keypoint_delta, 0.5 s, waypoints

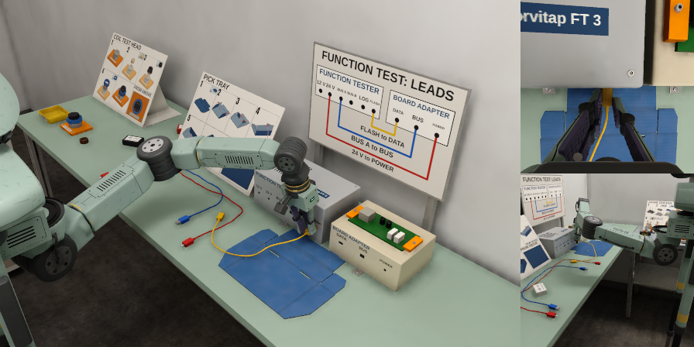R 131 839 1062, 23 97 10, 68 -8 -73, 16. Base. Camera 909, 0 53 85, 100 0 0

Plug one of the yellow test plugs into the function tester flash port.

R501502501515497492493500515 B500500500
